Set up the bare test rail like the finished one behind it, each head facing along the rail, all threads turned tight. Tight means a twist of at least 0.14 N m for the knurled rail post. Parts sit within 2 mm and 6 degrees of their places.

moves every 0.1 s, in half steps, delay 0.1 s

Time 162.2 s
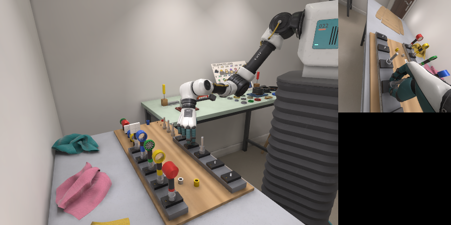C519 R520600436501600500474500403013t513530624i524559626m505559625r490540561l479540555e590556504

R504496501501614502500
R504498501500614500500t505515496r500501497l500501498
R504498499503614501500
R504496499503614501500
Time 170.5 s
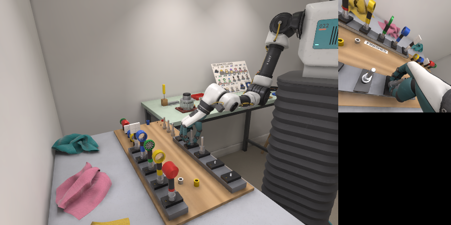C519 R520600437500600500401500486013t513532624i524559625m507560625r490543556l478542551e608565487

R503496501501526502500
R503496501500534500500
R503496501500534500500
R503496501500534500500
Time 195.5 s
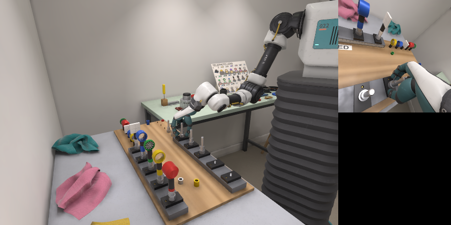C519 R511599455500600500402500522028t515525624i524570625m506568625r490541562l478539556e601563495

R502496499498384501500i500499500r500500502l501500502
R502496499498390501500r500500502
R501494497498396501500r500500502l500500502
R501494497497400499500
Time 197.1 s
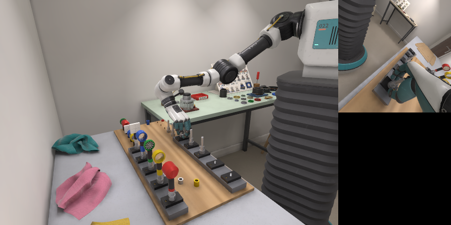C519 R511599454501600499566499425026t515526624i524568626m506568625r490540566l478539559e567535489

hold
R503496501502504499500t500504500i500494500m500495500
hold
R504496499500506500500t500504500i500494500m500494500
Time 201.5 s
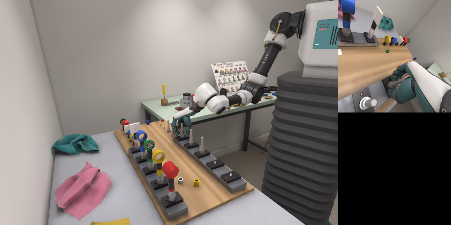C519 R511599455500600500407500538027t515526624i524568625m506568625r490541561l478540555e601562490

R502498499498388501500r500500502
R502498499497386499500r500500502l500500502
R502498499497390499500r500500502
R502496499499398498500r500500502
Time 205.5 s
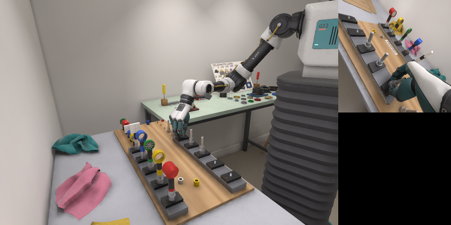C519 R511600455500600499439500421014t515531624i524561625m506560625r490542557l479540552e591554520

R502496499502576499500
R502496499502600499500
R502496499500614500500
R502496499501624502500
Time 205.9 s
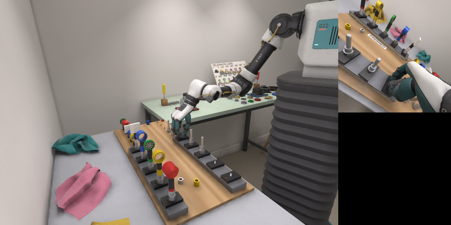C519 R511600455500600500413500451014t515532624i524561625m506560625r490543556l478541551e598560512

R502496499503628501500
R502496499502628499500
R502498499502628499500
R500496500502626499500
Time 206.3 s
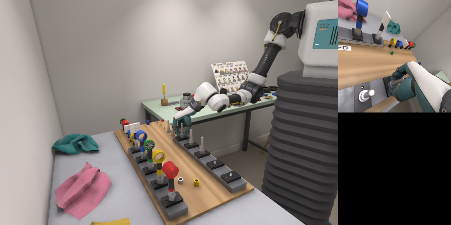C519 R511600455500600499410500543014t515531624i524561625m506560625r489543556l478541551e600562489

R502496499502624499500
R503496501502616499500
R503496501502596499500
R503496501502572499500
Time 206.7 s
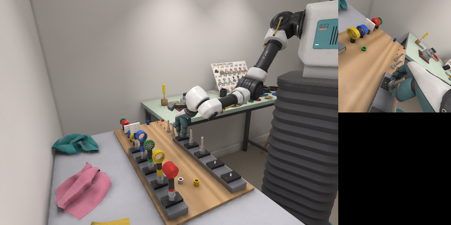C519 R511600455500600500462500592014t514531624i523561625m506560625r489543556l478541551e589551470

R503496503499538498500
hold
hold
R503496501500498500500m500495498
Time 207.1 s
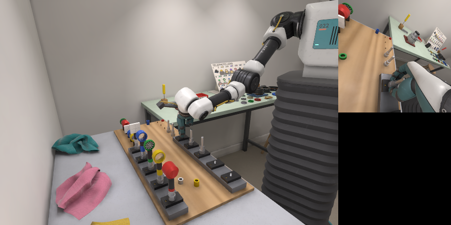C519 R511600455500600500503500600014t514531624i523560625m506560625r489543556l478541551e583543464

R503496501500482500500t501506498i499497499m500498499
R503496501500462500500t500499500i500501500m500501500
R503496501500430500500t500498500i500502500m500502500
R502496499500404500500t500496500i500504500m500505500
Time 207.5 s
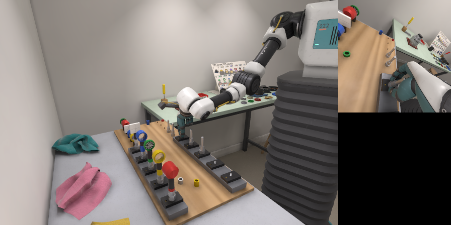C519 R511600455500600500491500600015t515530624i523561625m506560625r489543556l478541551e585546466

R504498501500390500500i500504500
R503496501501386502500
R503496501501384502500i500502500m500503500r500498503l501498502
R502496499501386502500r500498506l501498505
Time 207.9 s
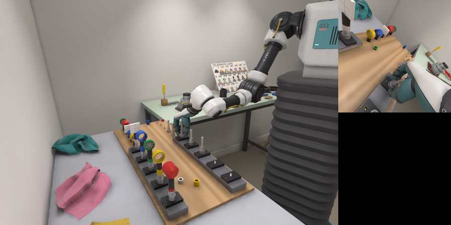C519 R511600455500600500429500570023t515527624i523565625m506565625r489543556l478541551e597559480

R502498499500386500500i500501500r500499505
R502498499500386500500r500500503
R501496497498386501500r500500502l500500502
R503496497497388499500r500500502
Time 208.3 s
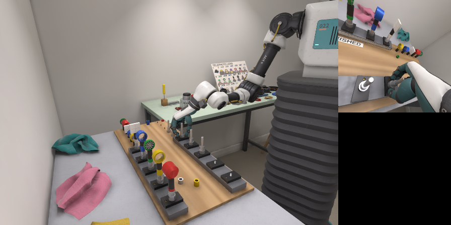C519 R511600455500600501400500509025t515526624i523566625m506567625r490541561l479539555e601563501

R504496499497392499500l500500502
R502496499499398498500r500500502
R500498500499402498500r500500502l501500502
R499496498499406498500r500500502
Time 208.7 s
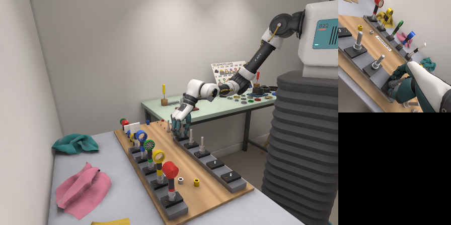C519 R512600455499600501428500431025t515526624i523567625m506567625r490541563l478539558e593556519

R499496498497406499500r500500502
R501496497497406499500l500500501
R500496500499404498500r500499501
R500496500499402498500
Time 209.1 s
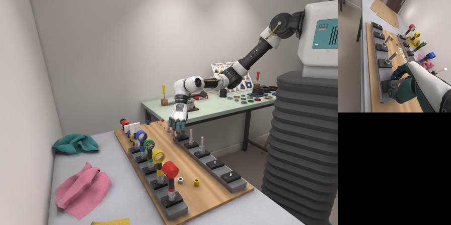C519 R511600455499600500484500401025t515526624i523567625m506567625r490541566l479539559e582548518

R501494497499402498500
R505494496499410498500
R506494498500424500500
R506494500502450499500
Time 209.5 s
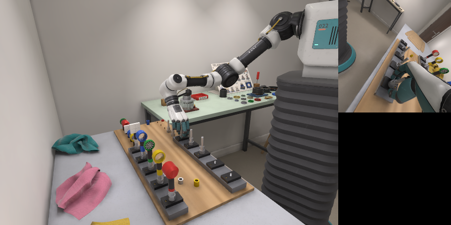C519 R511600455500600499548500412026t515526624i523567625m506567625r490540566l478539560e571540499

R506494500502476499500
hold
hold
hold
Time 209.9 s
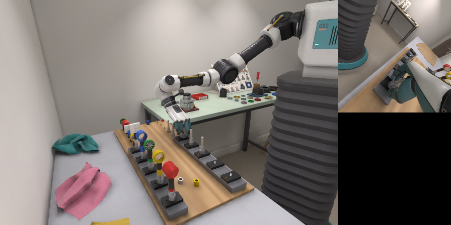C519 R511600454500600500566499425026t515526624i523567625m506567625r490540566l478539560e567535489

Rt500504500i500496500m500496500
R504496499500504500500
Rt500504500i500496500m500496500
R505496502500506500500t500499500i500495500m500496500
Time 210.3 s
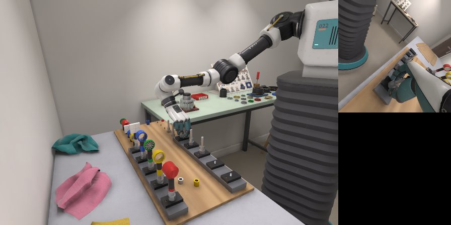C519 R511600455500600500566500425022t515528624i523565625m506565625r490540566l478539560e567535489

R504494501500508500500m500496500
R504496501500512500500i500495500m500496500
R503496501501522502500i500501500m500495500
R501496502501536502500t501502500i500499500m501500500
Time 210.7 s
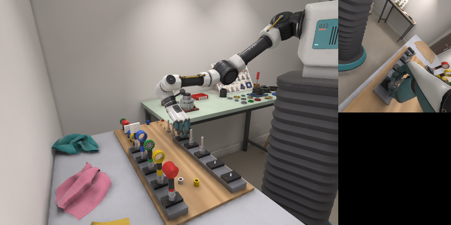C519 R511600454501600500561499421018t514527624i524560626m506560625r490540566l478539560e568537492

R501498504501560502500t501507499i499496499m500498499r500500499l501500499
R501498504500582500500t501512497i499493498m500495497r500500497l501500497
R505496502498594501500t501514496i499491497m499493497
R503496501498596501500r500500497
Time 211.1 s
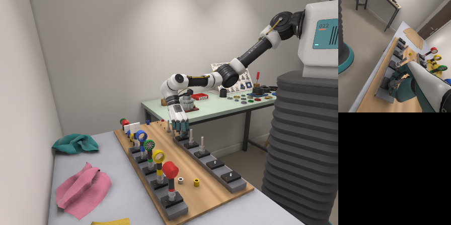C519 R511600455500600501528501404015t514530624i524560626m506560625r490540565l479539559e574544506

R503496501498594501500t503513497i498491497m499492497r500500497l501501497
R502496499500596500500
R504496499501596502500m500492497r500500497
R504496499501594502500r500501497l500500498
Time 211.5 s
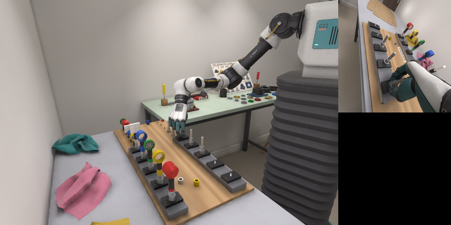C519 R511600455501600500464500407013t514531624i524560626m506560625r490540561l479540555e585550520

R502496499501600502500
R502496499500604500500r500501497l500500498
R504496499501610502500
R502498499501620502500
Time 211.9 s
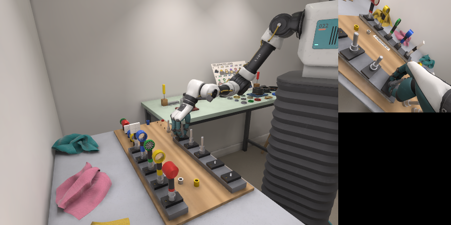C519 R511600455501600500414500449014t514531624i524560626m506560625r490541558l479540553e596558515

R502498499503626501500m500493497r500501499l500501499
R502496499502626499500
R504498499502628499500
R502498499503628501500t502513496r499501499l500501499
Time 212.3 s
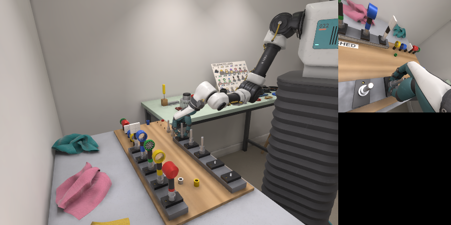C519 R511600455500600499405501530014t515531624i524560626m506559625r490542557l478541552e601562493

R504496499503628501500
R504496499502626499500
R504496499502610499500
R504496499502588499500
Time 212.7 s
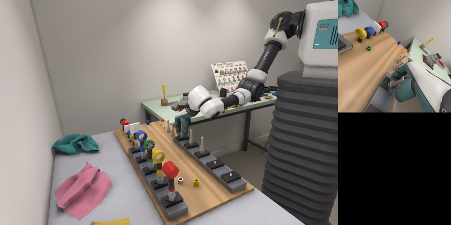C519 R511600455499600499451500587014t514530624i524559626m506559625r490542556l478542551e591553473

R504494499502556499500
R504494501501528497500
hold
R503496501500502500500t503510497i499494498m500496498r500501500
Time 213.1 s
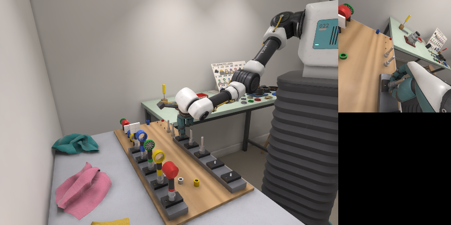C519 R511600455500600501503499600014t514530624i524559626m506559625r489542556l478542551e583543464

hold
hold
hold
hold
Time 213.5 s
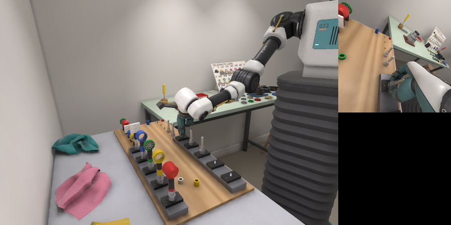C519 R511600455500600500504500600014t514530624i524559626m507559625r490543556l478542551e582542464

R502496499
R499496498
hold
hold
R502496499t503512497i498493498m499494498
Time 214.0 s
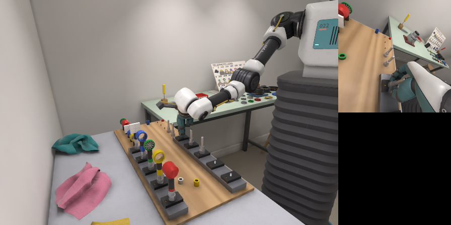C519 R511600455500600501504499600014t514530624i524559626m507560625r490543556l478542551e582542464

hold
hold
hold
hold
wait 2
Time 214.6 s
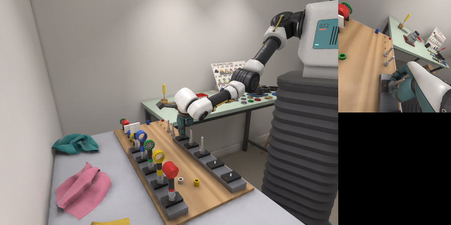C519 R511600455500600501504499600014t514530624i523560626m506559625r490543556l478542551e582542464

hold
R503496501500498500500t503511497m500495498
R502496499500482500500t501505499i500497499m500498499
R502496499500462500500t500499500i500501500m500501500
R502496499498430501500t500498500i500502500m500502500
R502498499498404501500t500496500i499504500m500504500
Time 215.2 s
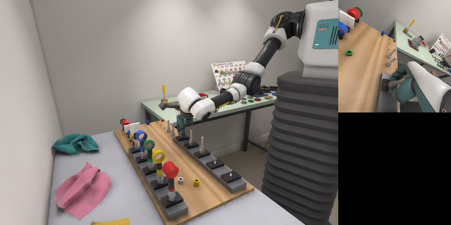C519 R511600455501600501487500599016t514529624i524561626m506560626r490543556l478542551e585545466

R503498501500388500500t500495500i500507500m500507500r500499502l500499502
R503496501501386502500t500496500m501507499r500497504l500499503
R503496501501386502500t501500500i500503499m501504499r500498507l501497504
R504496501501386502500m501501500l501499505
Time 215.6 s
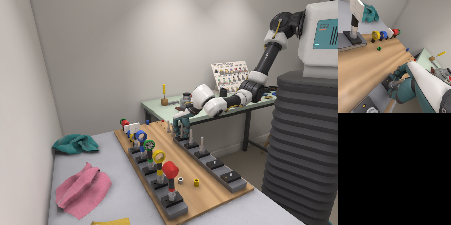C519 R511600455500600500429500570027t514525624i523567626m506567625r490542558l478541552e597559480

R504496499500386500500r500500504
R502496499500386500500l500500503
R502498499500386500500r500500502
R502498499497388499500r500500502l500500502
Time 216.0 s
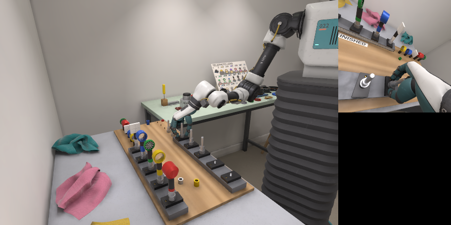C519 R511600455499600501401500490026t515526624i523567625m507568625r490541564l478539558e601563501

R502498499497392499500
R500496500497398499500
R502498499499402498500l501500501
R499496498499404498500
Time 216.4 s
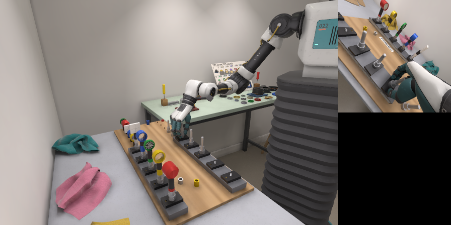C519 R511600455499600500433500426026t515526624i523567625m507568625r490541566l478539559e593556518

R502496499499404498500
R500496500499406498500
R500496500499406498500
R499496498499406498500
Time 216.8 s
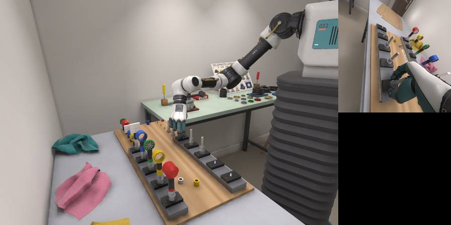C519 R511600455499600501484501401026t515526624i523567625m507568625r490541566l479539560e582548518

R503494497499404498500
R504494499499410498500
R504494499500424500500
R506494500500448500500
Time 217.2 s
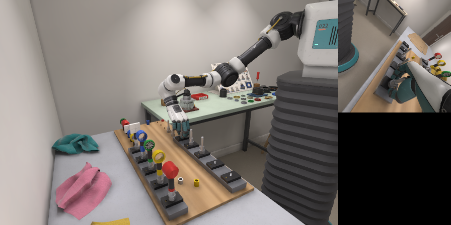C519 R511600455500600499552499415026t515526624i523567625m507568625r490541566l479539560e571540499

R506494500500474500500
hold
R505496502
hold
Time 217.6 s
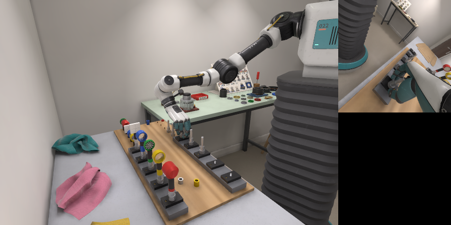C519 R511600455500600499566499425026t515526624i523567625m507568625r490541566l479539560e567534489

hold
hold
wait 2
R506494500
hold
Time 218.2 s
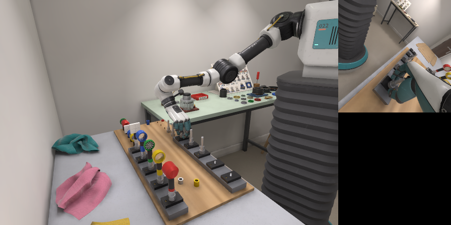C519 R511600454500600499566499425026t515526624i523567625m507568625r490541566l479539560e567534489

hold
R504496501
hold
Rt500504500i501497500m500495500
hold
R504496501500504500500i500497501m500495500
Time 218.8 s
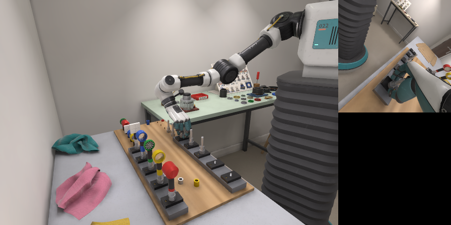C519 R511600454500600499566499425023t515528624i524566625m507565626r490541566l479539560e567535489

Rt500499500i500496500m500494500
R504496501500506500500i500496500m500495500
R504494501500508500500i500494500m500494500
R503494501501512502500m500500499
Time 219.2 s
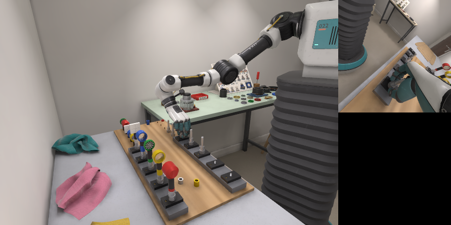C519 R511600454501600499564499423018t515527624i524561625m507560626r490541566l479539560e568536490

R503496503501522502500i500495500
R503496503501536502500t500503499i500498499m499496498
R501498504500560500500t501509498i499496498m499493498r500500499l500500499
R501498502500582500500t501514497i498494497m499490497r500500497l500500497
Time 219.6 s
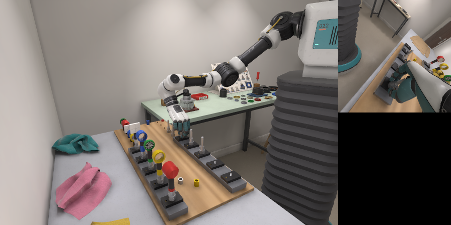C519 R511600454500600500552500415017t515528624i524559626m507561625r490541566l479539560e570540497

R503496501500594500500t501514496i498492497l501500497
R503496501498596501500t501512497m500491496r500500497
R503496501498594501500m500490496r500500497l501501498
R503496501498596501500l500500498
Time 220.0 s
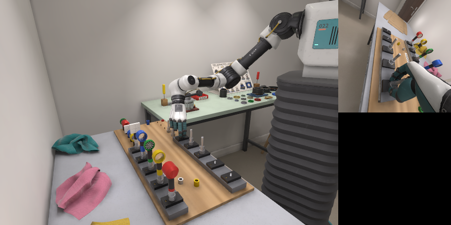C519 R511600454500600500488500401014t515530624i524559625m506559626r490540563l479539557e580547515

R504498501500594500500r500500497l500500498
R504498501501594502500r500501497l500500498
R504498501501598502500
R504498501500606500500i498493498r500501497l500501498
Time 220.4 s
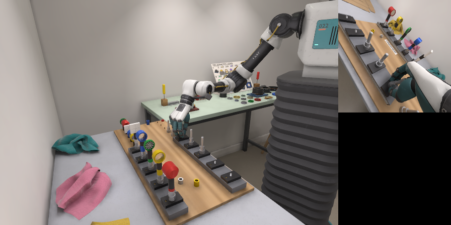C519 R511600454500600500431500428014t514530624i524559625m507559626r490541559l479540554e591554520

R504498501502612499500
R504498501502620499500
R504498501503624501500r500501499l500501499
R504498501502628499500
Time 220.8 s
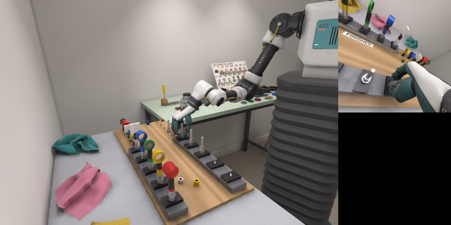C519 R511600455500600499400500497014t515530624i524559626m507559626r490541557l478541552e600562505

R504498501502628499500
R504498501502628499500
R506498498502626499500
R506498498502624499500
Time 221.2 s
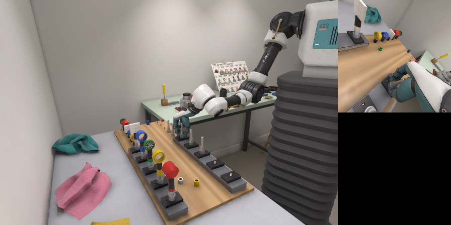C519 R511600455500600499434500575014t515530624i524559625m507558626r490542557l478542552e598559482

R506496498502610499500
R506496498502588499500
R506496498501558497500
R506496498499528498500
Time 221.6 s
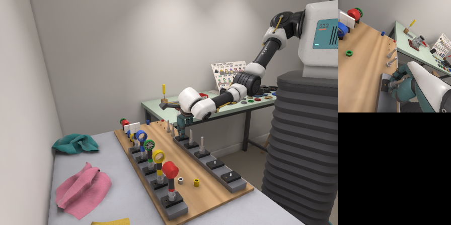C519 R511600455499600500491500600014t515530624i524559625m507559626r490542557l478542552e585546467

hold
hold
R504496499500482500500t501510498i499495499m499493497r500501499
R504496499500460500500t500503499i500498499m500498499r500500499
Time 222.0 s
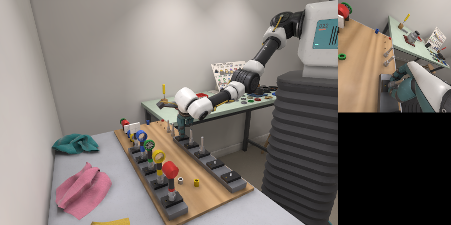C519 R511600455500600500503500600014t515530624i524559626m507558626r490542557l478542552e583543464

R504498499500428500500t500499500i500501500m500501500r500499500
R504498499500402500500t499497500i500503500m501503500r500499500
R504498499500384500500t499495500i500505500m500505500
R502496499500378500500t499494500i499507499m500510499r500499502l500499501
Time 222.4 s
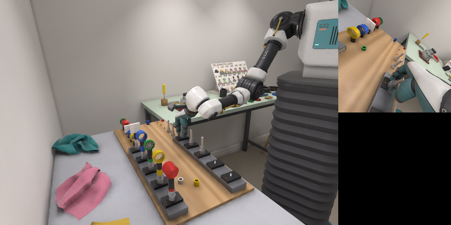C519 R511600455500600500452500588019t515528624i524562626m507561626r490542556l478542551e591553472

R501496502500376500500t500499500i500506499r500499506l501498505
R501496502501376502500i500503500m500504500r500499505l500499504
R502496499499378503500l500499503
R502496499498378501500m500498500r500500502l500500502
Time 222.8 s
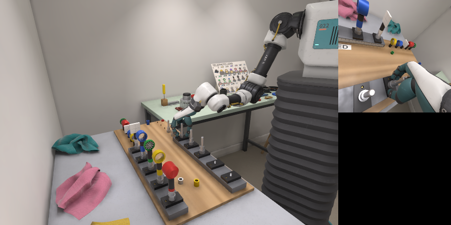C519 R511600455500600501405500532029t515525624i524568625m507569625r490541561l478540555e601562492

R502496499500382500500t500501500i500499500r500500502
R502496499500386500500
R501498497497394499500r500500502l500500502
R500496500497398499500r500500502
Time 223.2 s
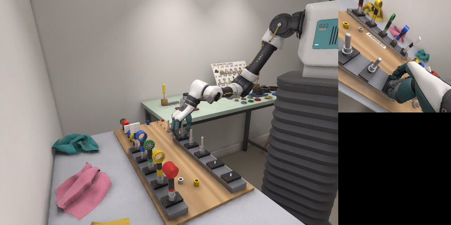C519 R511600455499600501416500445026t515526624i524567626m507568625r490540563l478540557e597559513

R500496500497404499500
R500494500499406498500r500500502l501500501
R500496500499406498500
R499496498499412498500
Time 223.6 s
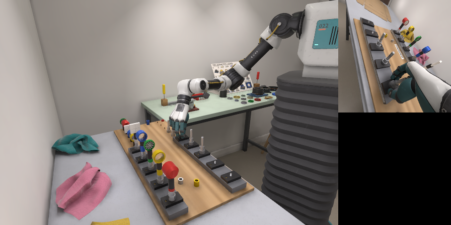C519 R511600455499600501468500405026t515526624i524567626m507567625r490540566l478540559e587551521

R501496497499426498500
R504494499499448498500
R504494499500472500500
hold
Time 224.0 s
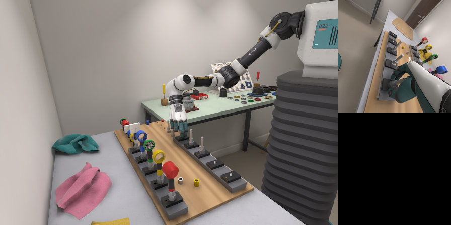C519 R511600455500600500513500401026t515526624i524567626m507567625r490540566l479540559e577546512

R503496501500500500500
hold
hold
hold
